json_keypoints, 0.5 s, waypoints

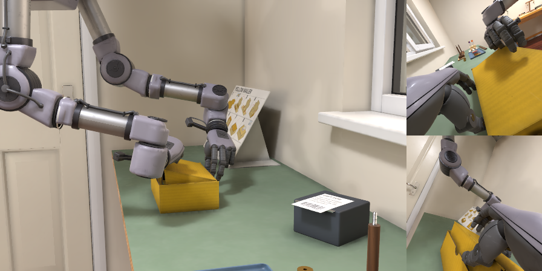R 299 -33 910, -4 75 -66, 36 63 69, 54, tips 15 12 124, 24 80 125, 5 80 126, -11 40 66, -27 37 60. L 434 36 856, -18 -26 -95, -25 95 -21, 63, tips 15 -8 124, 24 -86 125, 5 -85 125, -11 -40 66, -27 -38 59. Base. Camera 366 -1268 1180, 4 99 -16, 100 -4 -1
{"right": {"points": [303.2, -123.0, 989.3, 285.4, -55.9, 884.7, 311.6, -9.8, 935.7], "thumb": [14.7, 11.8, 124.5], "index": [23.5, 80.4, 125.3], "middle": [5.0, 80.5, 125.6], "ring": [-11.3, 40.1, 66.3], "little": [-27.0, 37.2, 59.8]}, "left": {"points": [456.0, 66.4, 970.4, 424.3, 74.9, 847.8, 444.5, -3.4, 865.0], "thumb": [14.9, -8.3, 124.1], "index": [24.1, -86.3, 125.5], "middle": [5.0, -85.5, 125.2], "ring": [-11.3, -40.3, 65.8], "little": [-27.1, -37.7, 59.4]}, "base": [0.0, 0.0, 0.000]}

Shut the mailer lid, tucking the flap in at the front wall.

{"right": {"points": [307.8, -102.0, 999.7, 280.2, -54.0, 887.3, 316.3, -3.4, 922.9], "thumb": [11.7, 13.5, 124.0], "index": [23.1, 79.7, 126.0], "little": [-27.2, 37.2, 59.9]}, "left": {"points": [454.5, 65.7, 969.7, 422.4, 74.6, 847.1, 442.4, -4.8, 864.7], "thumb": [15.1, -8.2, 124.1], "index": [24.1, -87.3, 125.5], "middle": [5.0, -85.6, 125.2], "ring": [-11.4, -40.3, 65.3], "little": [-27.3, -37.5, 58.7]}, "base": [-0.1, -0.2, 0.000]}
